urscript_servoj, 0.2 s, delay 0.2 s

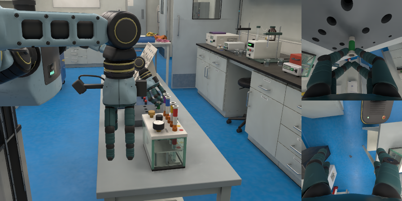R joints 22 109 -14 124 -71 87 117, 349 -382 279, 0 0 -100, 0 100 0, 112, tips 19 -66 131, 19 66 131, -19 66 131, -19 -66 131. L joints 75 82 -100 93 111 -34 -131, 514 405 87, 48 -33 -81, 57 82 0, 10, tips 19 13 130, 19 -13 130, -19 -7 128, -19 7 128. Torso joints 729. Base. Camera 375 -918 540, 6 95 -32, 100 -7 0
servoj([0.3849, 1.9009, -0.2516, 2.1561, -1.2323, 1.5254, 2.0445]) # right
rq_move(0) # right
set_thumb([0.019, -0.066, 0.131]) # right
set_index([0.019, 0.066, 0.131]) # right
set_middle([-0.019, 0.066, 0.131]) # right
set_ring([-0.019, -0.066, 0.131]) # right
servoj([1.3047, 1.4378, -1.7451, 1.6153, 1.9450, -0.5906, -2.2811]) # left
rq_move(233) # left
set_thumb([0.019, 0.013, 0.130]) # left
set_index([0.019, -0.013, 0.130]) # left
set_middle([-0.019, -0.007, 0.128]) # left
set_ring([-0.019, 0.007, 0.128]) # left
set_torso([0.729])
set_base([0.000, 0.000, 0.0000])

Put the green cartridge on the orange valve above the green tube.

servoj([0.3858, 1.9013, -0.2526, 2.1563, -1.2321, 1.5250, 2.0443]) # right
servoj([1.3862, 1.5025, -1.6668, 1.7047, 1.8776, -0.7401, -2.1885]) # left
rq_move(255) # left
set_thumb([0.019, 0.007, 0.129]) # left
set_index([0.019, -0.005, 0.127]) # left
set_middle([-0.019, -0.005, 0.127]) # left
set_ring([-0.019, 0.004, 0.127]) # left
